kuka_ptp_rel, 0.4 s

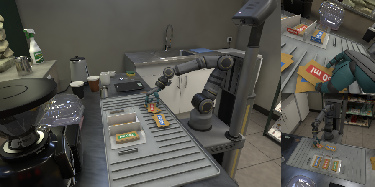R joints 1 -32 -20 138 21 39 -12, 367 -38 30, 9 39 -91, 97 -25 -1, 28, tips 13 11 104, 13 68 105, 5 37 62. Torso joints 357. Base. Camera 632 835 509, -20 -89 -40, -97 24 -3

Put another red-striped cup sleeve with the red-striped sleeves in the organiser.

PTP_REL {A1 -1.22, A2 0.22, A3 -1.98, A4 0.17, A5 1.40, A6 -0.15, A7 -1.94}
GRIP(11.8)
SET_thumb({thumb_x 0.4, thumb_y 7.3, thumb_z -0.5})
SET_index({index_x 0.2, index_y -6.1, index_z -0.5})
SET_middle({middle_x 0.0, middle_y 0.0, middle_z -1.0})
